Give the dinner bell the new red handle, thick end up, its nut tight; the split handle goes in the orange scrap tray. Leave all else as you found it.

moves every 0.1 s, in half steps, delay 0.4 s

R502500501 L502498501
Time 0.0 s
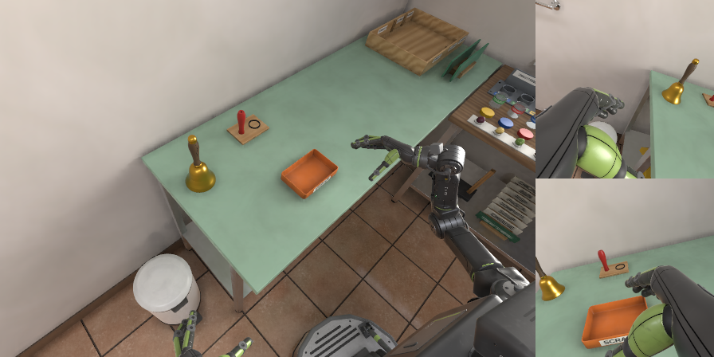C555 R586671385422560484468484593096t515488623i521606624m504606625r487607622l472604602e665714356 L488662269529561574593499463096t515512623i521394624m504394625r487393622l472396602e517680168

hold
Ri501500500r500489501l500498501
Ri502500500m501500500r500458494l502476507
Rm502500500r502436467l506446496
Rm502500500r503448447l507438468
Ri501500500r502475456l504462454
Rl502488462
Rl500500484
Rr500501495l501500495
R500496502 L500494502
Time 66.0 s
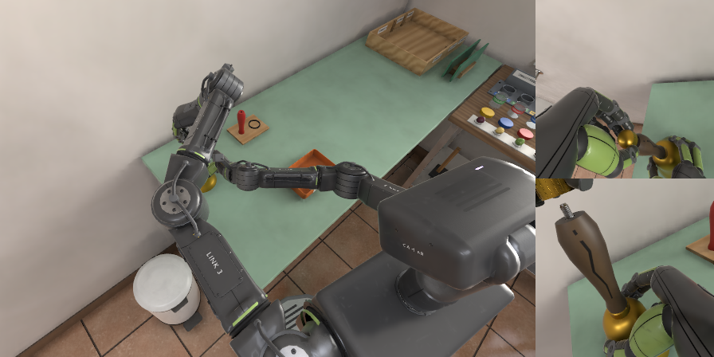C555 R458701395420560499498500600053t515511625i524576625m506582625r490543556l478541551e574673367 L459661394499600500599501486018t515469624i521437625m504437625r487441622l473440609e470627316

hold
hold
L504496499
R502498500
hold
hold
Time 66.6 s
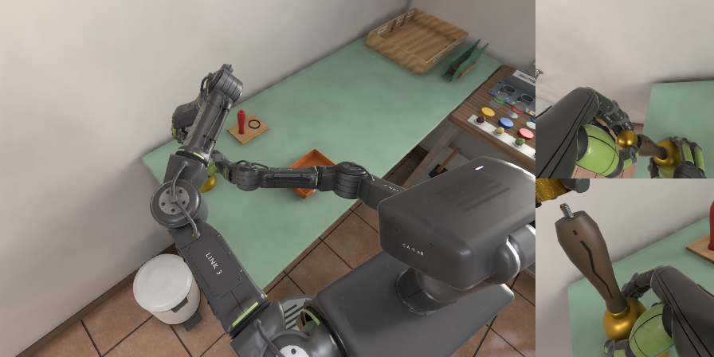C555 R458701395420560499498500600053t515511625i524576625m506582625r490543556l478541551e574673367 L459661394499600500599501486018t515469624i521437625m504437625r487441622l473440609e469627316

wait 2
Rt500510499i500496499m500495499 L501482498
Rt501500500i500500501m500499500 L501466498t500490498i500506499m500504499
R504498499t500498500i500502500m500502500 L496450493504506501500t500491498
R504494499t500496500i500504500m500504500 L488444484507514502500
R508484498501500504500m500504500 L477452475510522506500t500494498i499505498m500503498
R514472499501500506500t499500500i499500500m500493500r500497510l501498508 L474466469512530507500
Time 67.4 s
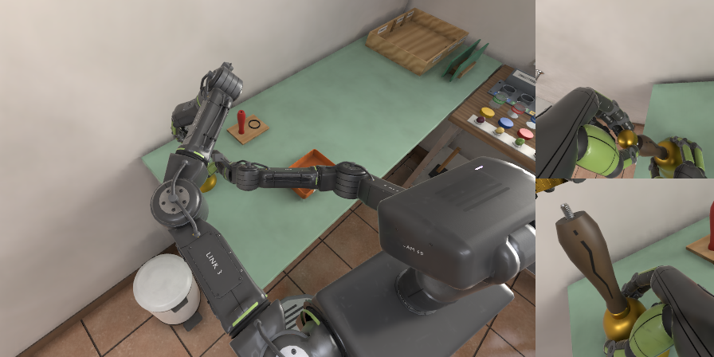C555 R458701395420560499498500600054t515510625i524576625m506582625r490543556l478541551e573673367 L459658394499600500599501486018t515469624i521437625m504437625r487441622l473440609e470626316

R516460498499500506500t499500500i499500500m500488500 L472478468514532509500i499504499m500503499
R514446499500500508500m500488500 L472486470514532509500t500492498i500504499
R510440500500500508500t500504500i500498500m500501500e510484516 L475494471514532507500t500491498e447514432
R506438499500500508500t500510500i500494500m500502500r500501499l500500499e505480513 L477498473514532507500i500505499
R504438499500500508500t501515499i500492500m500500499r500500497l500500497e503480512 L480502476514532509500t501490497i500506498m500504498
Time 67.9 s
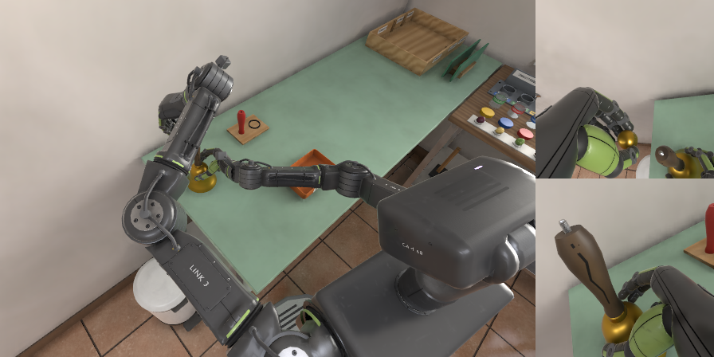C555 R460698395419558499499500600059t515507625i524579625m507582625r490541561l479540555e576673368 L454647389496600509594507468018t515470624i521437625m504437624r487441622l473440609e461623308

R504442499500500508500t500507500i500495500m500495500r500500501l500500501e500482510 L480506478514534509500
R504454499499500506500t500504500i500497500m500495500r500500501e499486506 L483510479513534509500
R502466500501500504500t499503500r500500502e499490502 L485508479514532509500t500492498i499505499
R502482500501500504500t500504500i500498500m500499500l501500500e499494502 L485510481514532509500t501490498i499506499
Rt500503500i500500501m500499500e498500500 L485512481514532509500
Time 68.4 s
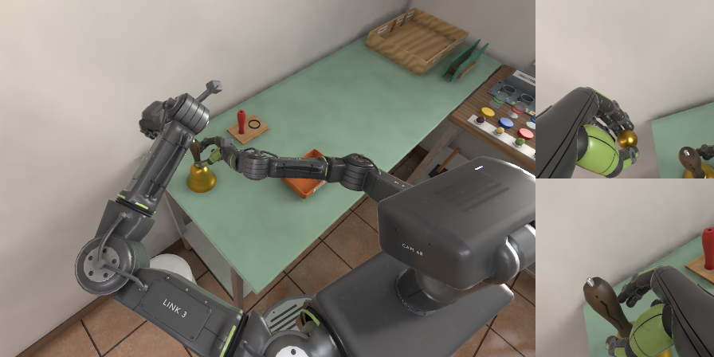C555 R462682395415552499499500600042t515518624i524573625m507576625r490540564l479539557e578669371 L447647383493597524580520443018t515469624i522437625m504437625r487441622l473440609e447627289

Rt500504500i500498500m500497500 L486512483514532509500t501489497i499507498m501505499r500502500l500501500
Rt500501500i500501500m500499500 L486512483514532507500
L486514483514534507500
Ri500501500m500501500 L488514482514534509500
L488516484514532509500
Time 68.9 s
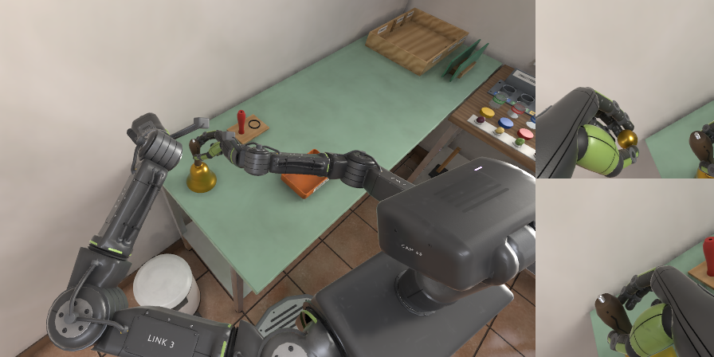C555 R461677395413550499499500600035t515522624i524571626m507572625r490540566l479539559e579667373 L442651378494592538557534425018t515469624i521437626m503437625r487441622l473440609e440634271

L488516484514532509500
L486516485514532509500
L486516485514532507500
L487518487514532507500
L487518487514530509500
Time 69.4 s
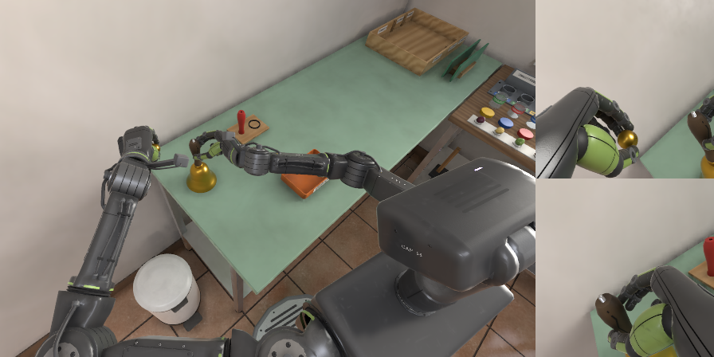C555 R461677395413550499499500600033t515523624i524571625m507571625r490540566l479539559e579667373 L438655375501587550529548417018t515469624i521437626m504437625r487443622l472441609e438639257

L487518487514530509500
L487518487513532509500
L489516488513530509500
L493512489512528507500
L496508491510520506500
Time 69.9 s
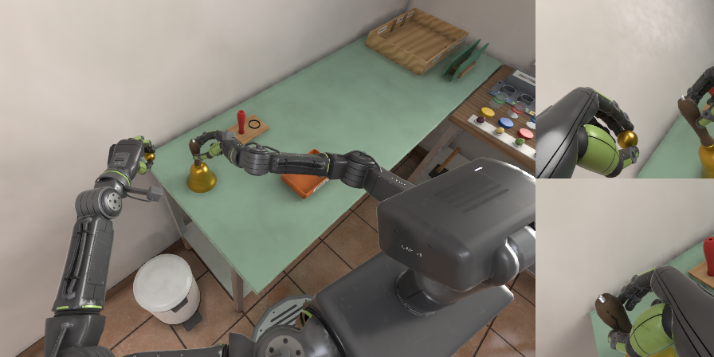C555 R461677395413550499499500600033t515523624i524571625m507571625r490540566l479539559e579667373 L434660371511580559501560420018t515469624i521437626m504437625r487443622l472441609e438644250

L498504492507514504500
L501502496
hold
hold
Rt500505500i500495500m500495500
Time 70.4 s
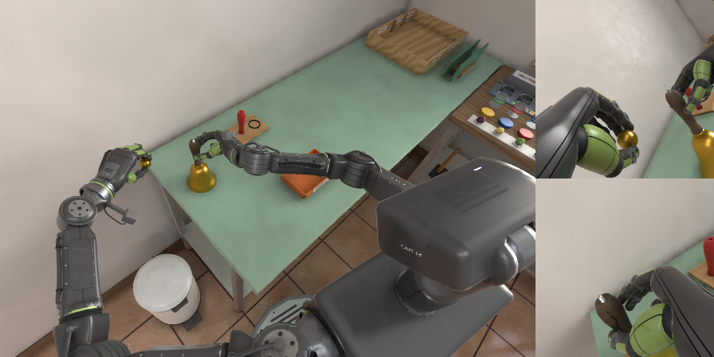C555 R461677395413550499499500600033t515523624i524571625m507571625r490540566l479539559e579667373 L431664369521574564479567429018t515469624i521437626m504437625r487443622l472441609e440654253

hold
Rt500505500i500495500m500495500
Rt500500499i500495500m500495500
Rt500499500i500495500m500495500
Ri500499500m500495500
Rm500495500
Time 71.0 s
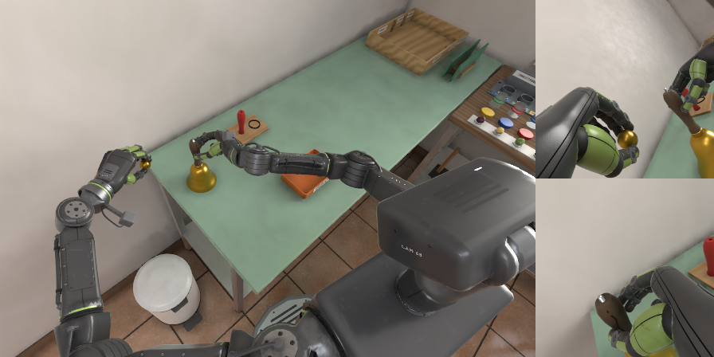C555 R461677395413550499499500600027t515525625i524568625m507568625r490540566l479539559e579667373 L431665368521574564477567430018t515469624i521437626m504437625r487443622l472441609e440655253

Rm500495500
Rt500506499i500496499m500499499
Rt501510498i499494499m499498498r500500497l500500498 Lt500489497i500507498m500505498
hold
Rt501510498m500496498r500500497l500500497
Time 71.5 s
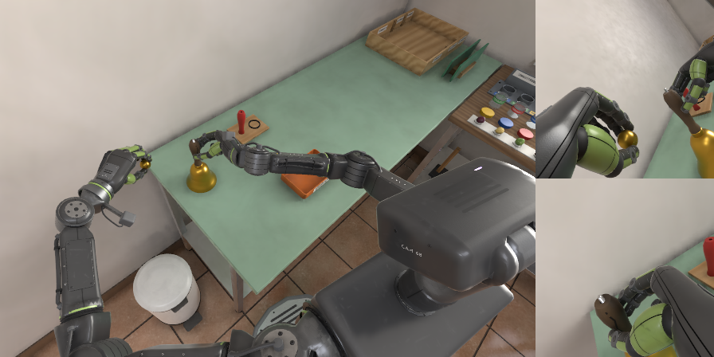C555 R461677395413550499499500600024t515524625i524564626m507561626r490540566l479539559e579667373 L431665369521574564477567429018t515469624i521437626m504437625r487443622l472441609e440655253

Rr500500497 Lt499493498i500504499m500504498
Rt501510498i500494498r500500497l501501498
Rr500500497l501501498
R504496499r500500497l500501498 Lt500492498
R504486499
R504474499r500501497l500500498
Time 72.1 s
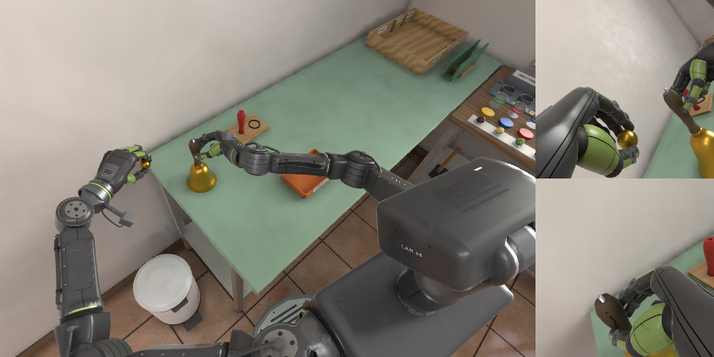C555 R461677395413550499499500600021t515526624i523563626m506560625r490540563l479539556e579667373 L431665368521574564477567429018t515470624i522437626m504437625r487443622l472441609e440655253

R501466498
R502462500l500501498
R504450499
R504436499r500501499e488462509
R502424500e486454510
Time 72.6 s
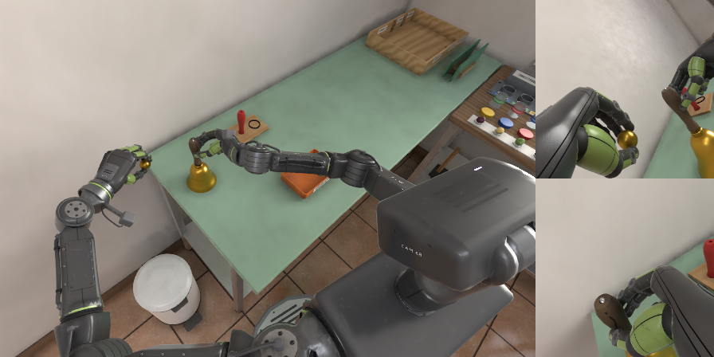C555 R462675395413550499499500600021t515526624i524563625m507560625r490540559l479540553e579666373 L431665368521574564477567429018t514470624i522437626m503437625r487443622l472441609e440655253

R502418500t502512497i499494498m499496499r500501499e485454508
R504422499t502513497i498493498r499502499e485456506
R504430499t502514497i498492498m499495499
R504446499500500500500m500495498l500500499
R504462499
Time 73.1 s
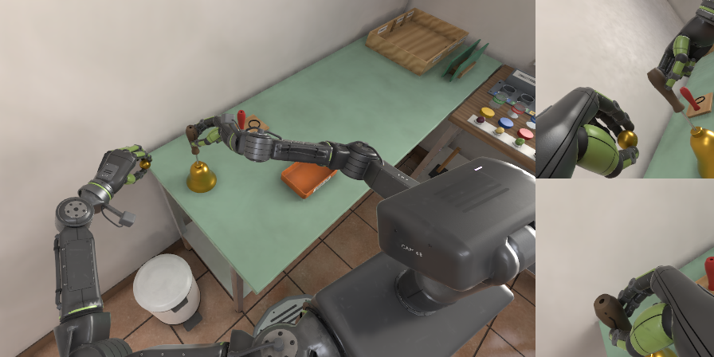C555 R461660395413550499499500600021t515526625i524563625m507560625r490541557l478541552e577659375 L431665368521574564477567429018t514470624i522437626m503437625r487443622l472441609e440655253

R504478499
hold
hold
R512502499501498496500
R525508500504496491500
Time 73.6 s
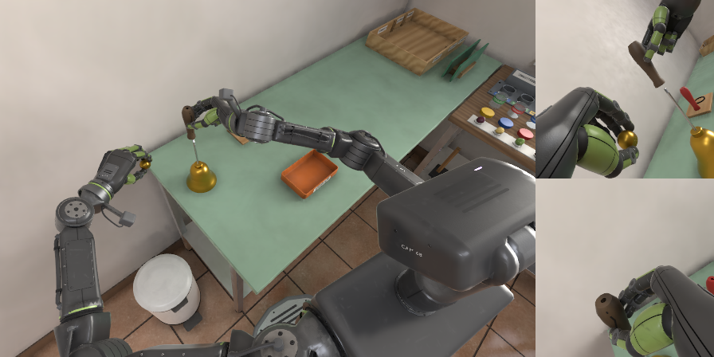C555 R462645395413550499499500600020t515526625i524563626m506559625r490543556l478542551e574650376 L431665368521574564477567429018t514470624i522437626m503437625r487443622l472441609e440655253

R540512503508494484500 Lt501492498m501503499
R552516502511492477500
R563520504511488471500e540482521
R566524503511486469500e546480522
R566524503513488468500t500514497m500496499e543482518
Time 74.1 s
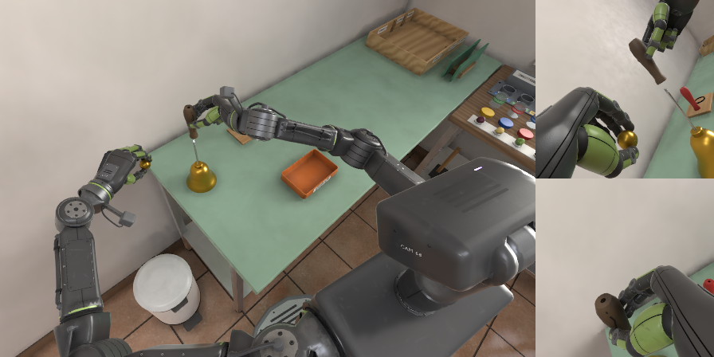C555 R464645395415553499498499600020t515526625i524563626m506559625r490543556l478541551e576649377 L430665368521574564477567429018t514470624i522437626m503437625r487443622l472441609e440655253

R564522503513488468500e541484515
R564524501512486466500e540486513
R564522501513486468500e538482512
R564524501513488468500
R564524503512488466500
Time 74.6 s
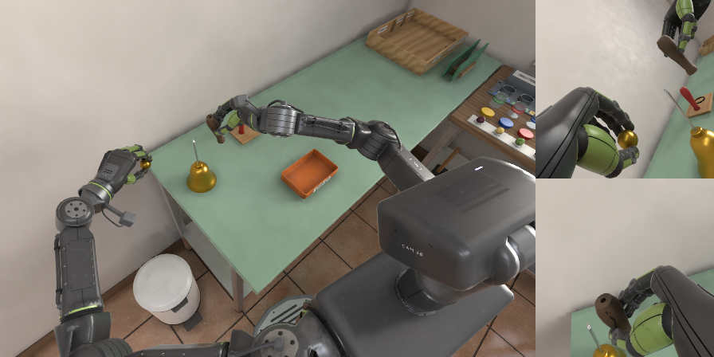C555 R480652396432573498486489598020t515526625i524563626m506559625r490543556l478541551e588646383 L431665368521574564477567429018t515470624i522437626m504437625r487443622l472441609e440655253

R562524502512488466500
R562524502513488468500
R564526501513486468500
R564524501513486468500t502513496
R564526501512488466500
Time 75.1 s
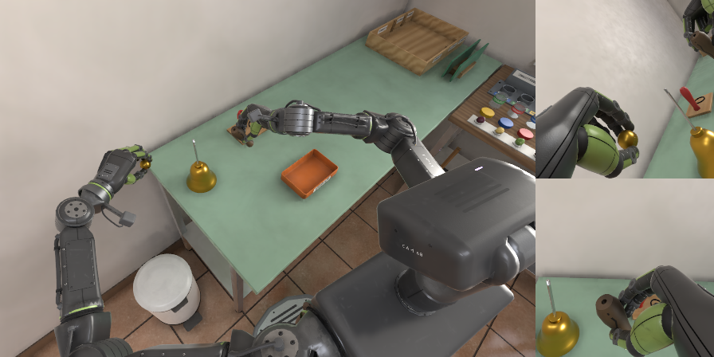C555 R497660397457590502471484594020t514527625i524563626m506560625r490543556l478541551e599642386 L431665368521574564477567429018t515470624i522437626m504437625r487443622l472441609e440655253

R564526501512488466500e532484503
R566528501513488468500 Lt502491498
R566528501513488468500
R566528501513488468500
R566528501513488468500
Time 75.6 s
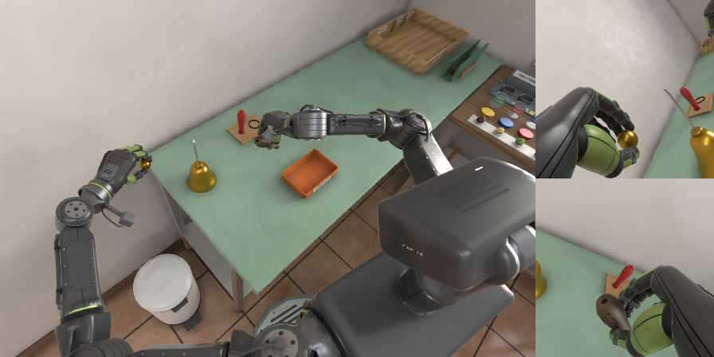C555 R515667398485598510455484588020t514527624i524563626m506560625r490543556l478541551e607640387 L431665368521574564477567429018t515470624i522437626m504437625r487443622l472441609e440655253

R566530501512488466500
R566532501512486466500
R566538501513486468500
R562548500513488470500e522502497
R549560499510492475500 Lt499492498i499505499
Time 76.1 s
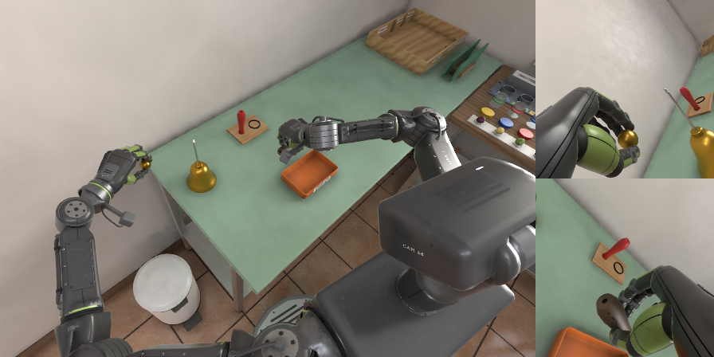C555 R533676399512597522441489580020t514527624i524563626m506560625r490543556l478541551e616638387 L431665368521574564477567429018t516470624i522437626m504437625r487443622l472441609e440655253

R534564498506494484500
R518556498502498491500t503513497
R508538500
R502518500500500500500
hold
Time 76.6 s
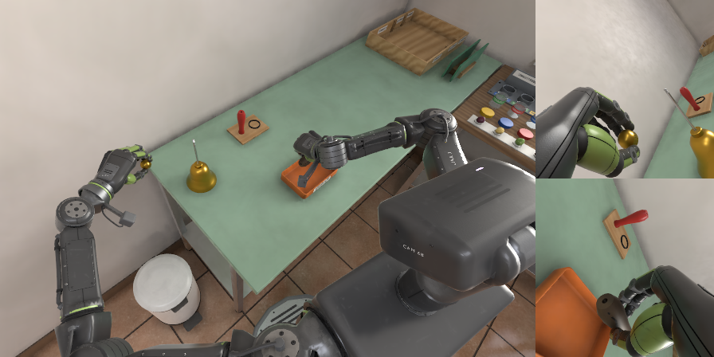C555 R549688399535586536431498572020t514527624i524563626m506560625r490543556l478541551e623639386 L431665368521574564477567430018t516470624i522437626m504437625r487443622l472441609e440656253

hold
hold
R502508501502498500500
R503522503505498497500
R503534505507498494500
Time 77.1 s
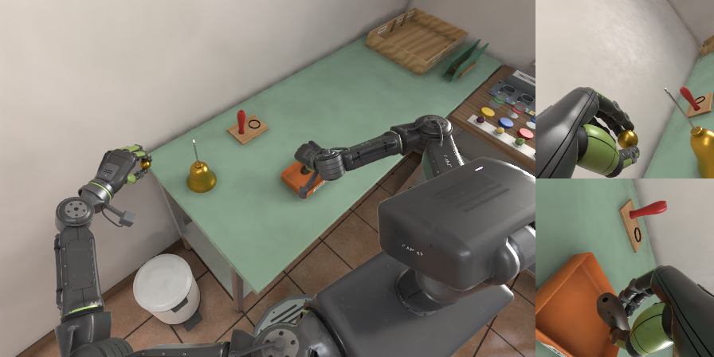C555 R552697399538585537430500571020t516527624i524563626m506560625r490543556l478541551e623643386 L431665368521574564477567429018t515470624i521437626m504437625r487443622l472441609e440655253

R503538505506498492500
R503538503505500495500
R502530501503500497500
R504524499e489508498
R504520499t500510498i499493498m500497499
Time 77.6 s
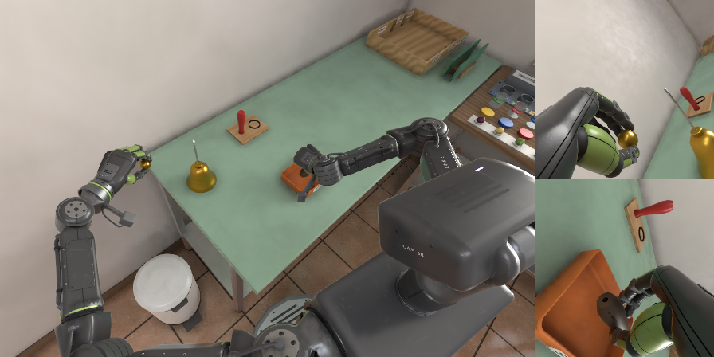C555 R552702401540582541429500570020t516527624i524563626m506559625r490543556l478541551e622646386 L431665368521574564477567429018t515470624i521437626m504437625r487443622l472441609e440655253

Rt500503499i500498499m500499499
Rt500499500i500501500m500501500
R502498500t500497500i500504500m500503500
Rt500495500i500505500m500506500
Rt500490500i500511500m500514500r500498504l501499504
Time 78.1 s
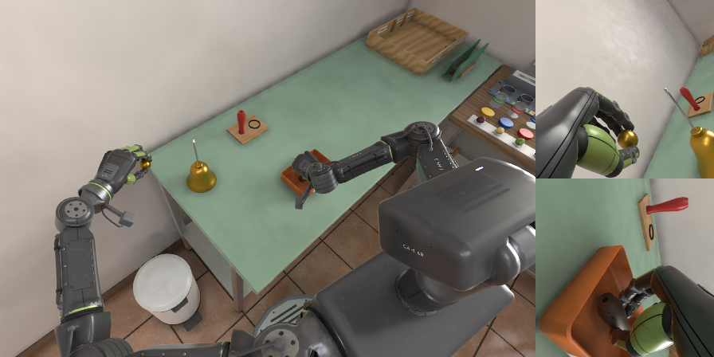C555 R552710401542580542429500570020t515526624i524563626m507560625r490543556l478541551e620649386 L431665368521574564477567429018t515470624i521437626m504437625r487443622l472441609e440655253

Rt500494500i500509500r500499504l500499503
Ri500506500r500498507l501498506
Rt500502500i500501500r500499504l500499503
R502494500t500502500r500500504
R502480500r500500502l500500502
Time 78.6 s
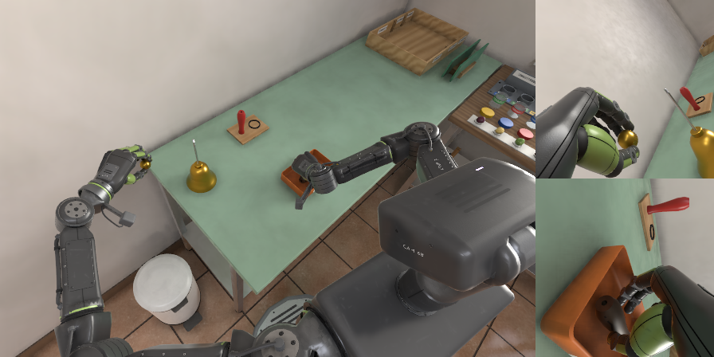C555 R552710401542580542429500570037t515519624i524571626m507569625r490542558l478541552e620650386 L431665368521574564477567429018t515470624i521437626m504437625r487443622l472441609e440655253

R502462500t500496500i500505500m500505500r500500502
R503440497t500495500r500500502
R500424502500500502500l501500502
R492422510500502508500r500499501e505460503
R483430523497506515500
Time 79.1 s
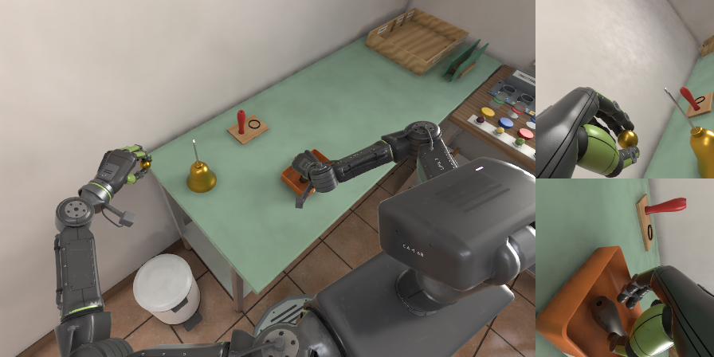C555 R552707401542580542429500570041t515519624i524574626m507575625r490541564l478539557e620649386 L431665368521574564477567429018t515470624i521437626m504437625r487443622l472441609e440655253

R471450536493510522500
R466472545490514529500
R462486548491516533500
R464490548491514533500
R468490545491514533500
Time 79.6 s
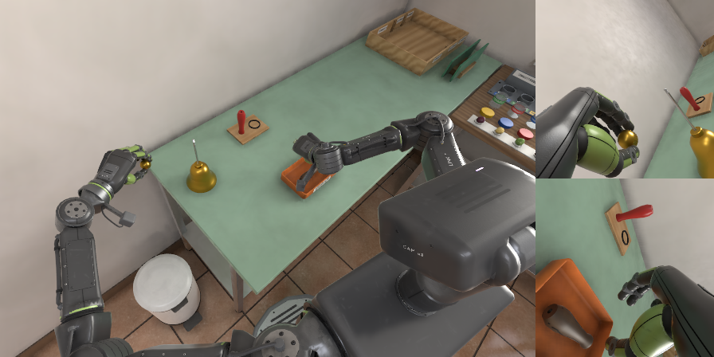C555 R549689404537584540431496572050t515514624i524579626m507580625r490540566l479539560e622640386 L431665368521574564477567430018t515470624i521437626m504437625r487443622l472441609e440655253

R470492540492514535500e496508499
R473494535493514532500
R475492535493514532500
R476496530491514533500
R480494529492514535500
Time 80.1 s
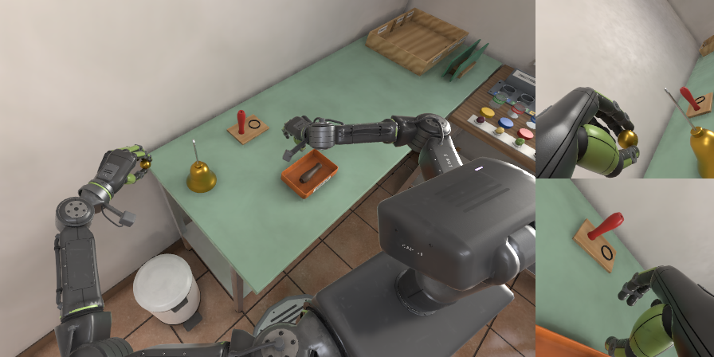C555 R538686417515595528445484582050t515514624i524579626m507580625r490540566l479539560e622642386 L431665369521574564477567429018t515470624i521437626m504437625r487443622l472441609e440655253

R482494527491514533500
R484496527493514532500
R483496523493514532500
R485496522491514533500
R487496522491514533500e501516498
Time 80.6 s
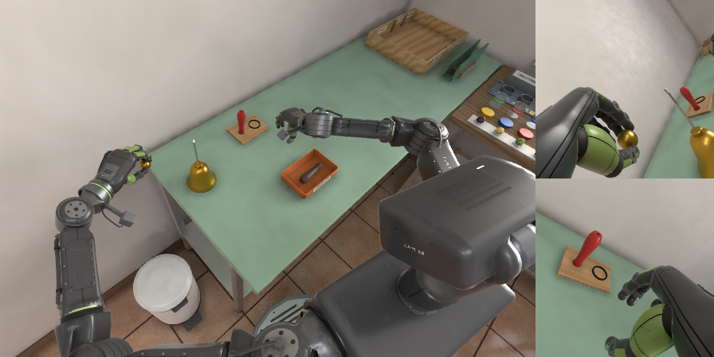C555 R530685425489597520462477590050t515514624i524579626m507580625r490540566l479539560e622646386 L431665368521574564477567429018t515470624i521437626m504437625r487443622l472441609e440655253

R488496519491514533500e501516498
R488498519491514533500e499520496
R488498519491514533500
R488498519493516532500
R488498517493516532500
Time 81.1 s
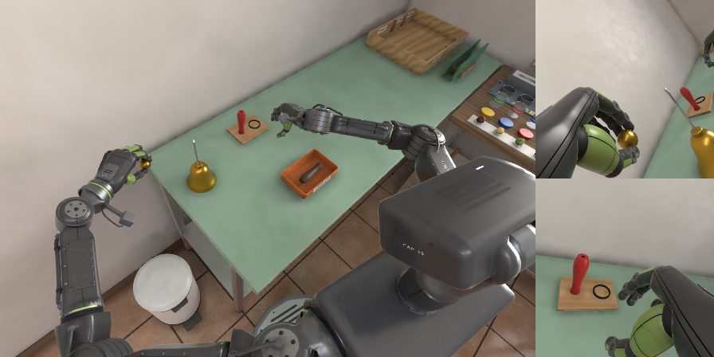C555 R524685432463591516482476595050t515514624i524579626m507580625r490540566l479539560e622651385 L431665369521574564477567429018t515470624i521437626m504437625r487443622l472441609e440655253

R486498518491514533500
R488500517491514533500
R486500518491514533500
R484502518491514533500
R480504521491514533500
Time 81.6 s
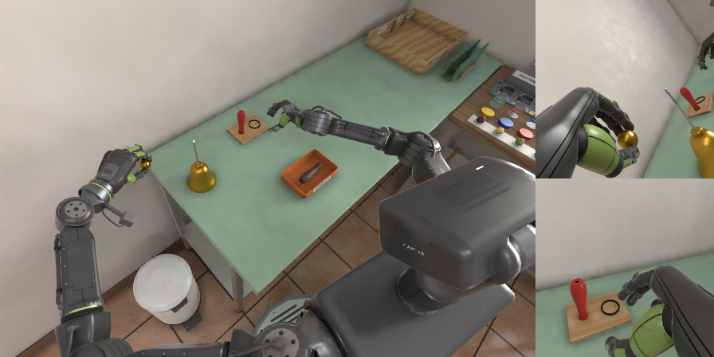C555 R519684437439578516501481598050t515514624i524579626m507580625r490540566l479539560e622657384 L431665368521574564477567429018t515470624i521437626m504437625r487443622l472441609e440655253

R478508520493514530500e471530490
R474514519494514528500e465528490
R471518517495510524500
R474520512497506515500
R483518506498504507500
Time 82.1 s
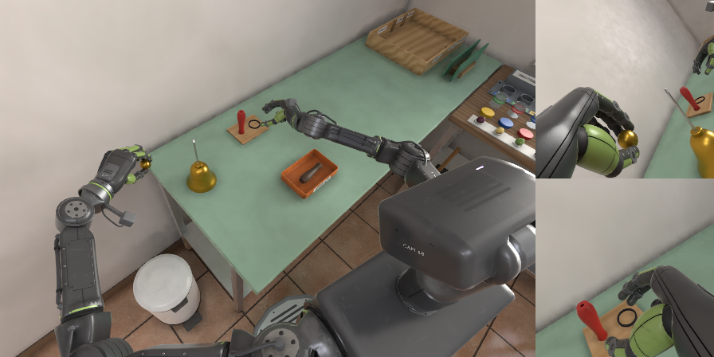C555 R513684443421558519518493598050t515514624i524579626m507580625r490540566l479539560e618666381 L431665368521574564477567429018t515470624i521437626m504437625r487443622l472441609e440655253

R494508501
hold
R504498499
hold
R500500500t500501500i500499500m500499500
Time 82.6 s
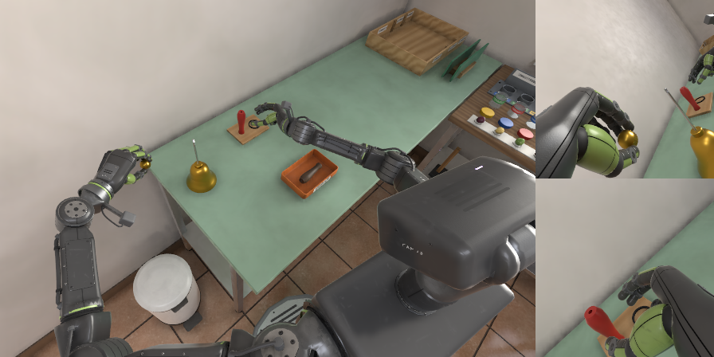C555 R506689446414547522525500597050t515514624i524579626m507580625r490540566l479539560e610672378 L430665368521574564477567429018t515470624i521437626m504437625r487443622l472441609e440655253

R491506504
R481514507i500498500m500498500
R473522508t500505500i500497500m500498500l500500499
R470524511t500501500i500499500m500499500l501500500
R470520511t500505499i500497499m500497499
R471516509t500501500i500498500m500499500l500500501
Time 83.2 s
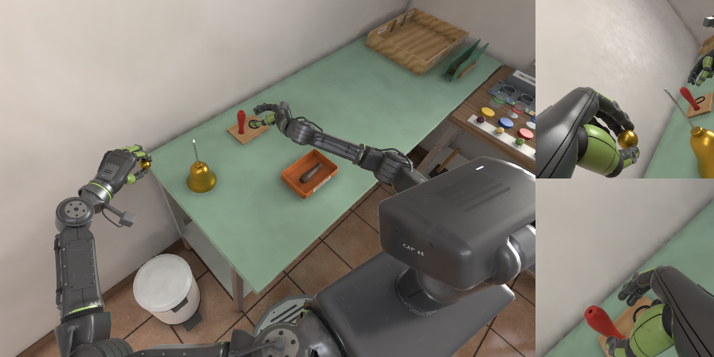C555 R504690447414547522525500597049t515515624i524579626m507579625r490540566l479539560e608672378 L431665368521574564477567429018t515470624i521437626m504437625r487443622l472441609e440655253

R477512508t500505500i500496500m500497500l500500499
R484508504t500500501i500500501m500500501l500499500
R494504501i500499500m500499500l501500500
R500500500l500500501
Rm500499500
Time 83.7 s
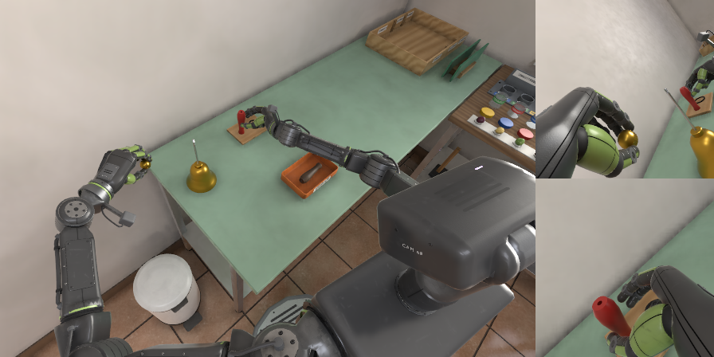C555 R496697450414547522525500597042t515519624i524575625m507576625r490540566l479539560e597673376 L431665368521574564477567429018t515470624i521437626m504437625r487443622l472441609e440655253

Rt500506500i500494500m500495500
Lt499492498m500503500
Rt500506500i500494500m500495500
Rt500506500i500494500m500495500
Rt500506500i500494500m500495500
Rt500501500i500499500m500495500
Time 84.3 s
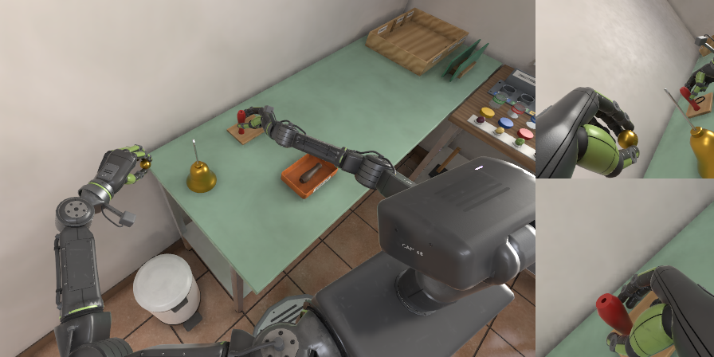C555 R494698451414547522525500597038t515520625i524573626m506574625r490540566l478539560e593673375 L431665368521574564477567429018t515470624i521437626m504437625r487443622l472441609e440655253

Rt500500499m500495500
Rm500495500
Rm500497500
Rt500508499i499496499m500499499l501500499
Rt501513497i499493498m500497498r500501498l501500497 Lt501492498i500505498m500504498
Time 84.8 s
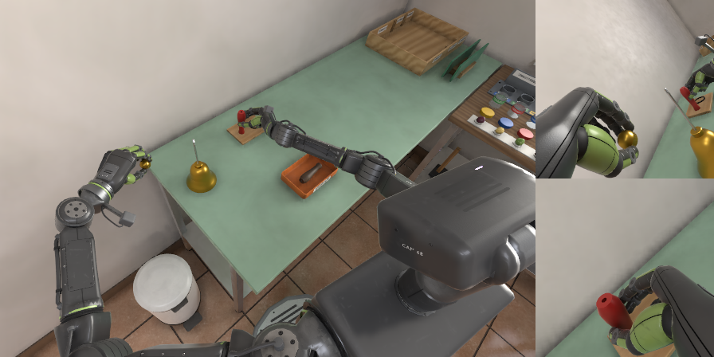C555 R494698451414547522525500597024t515527625i524566626m506566625r490540566l478539560e593673375 L431665368521574564477567429018t514470624i521437626m504437626r487443622l472441609e440655253

Rt501517496i499492498m499495497r500500497
R504494499t501514496m499494497l501500497
R504482499r500500497l501500497
R504468499r500500497
R503454497t502513497i499492498l500500498e504476516
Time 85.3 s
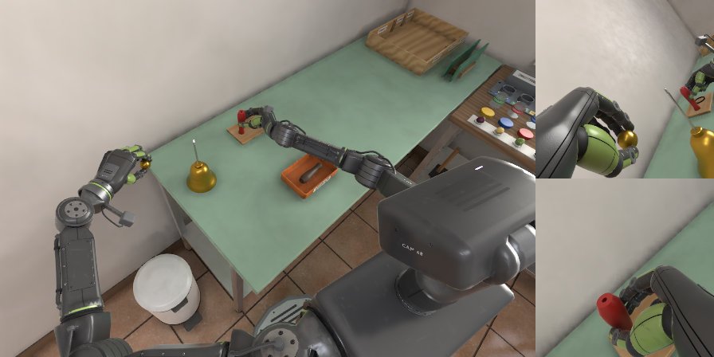C555 R494698451414547522525500597022t515527624i523565626m507564626r490540565l479539559e593673375 L431665368521574564477567429018t514470624i521437626m504437626r487443622l472441609e440655253

R501448498500500500500r500501497l500500498
R502454500
R502470500r500501497l500501498
R503484497
hold
